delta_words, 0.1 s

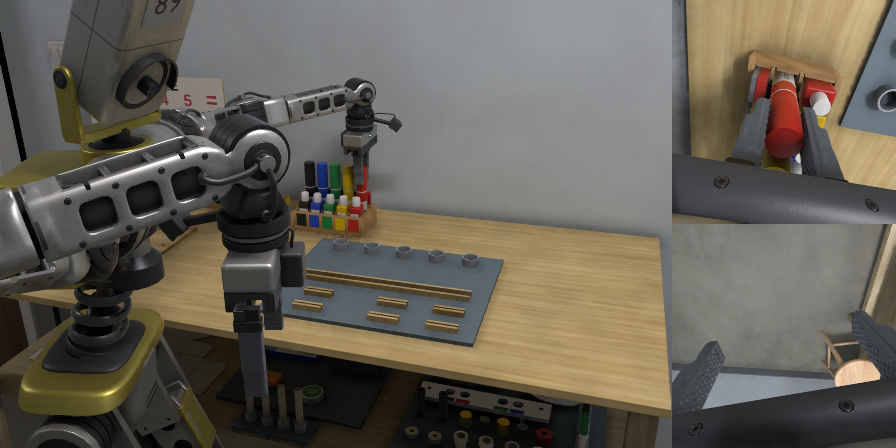R -86 397 629, 0 100 0, 6 0 100, 110. L 42 571 1660, 0 100 1, -37 1 -93, 26. Base. Camera 1524, -1 38 92, 100 4 0

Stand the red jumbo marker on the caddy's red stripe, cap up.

R right 0 L open 10 B500500500
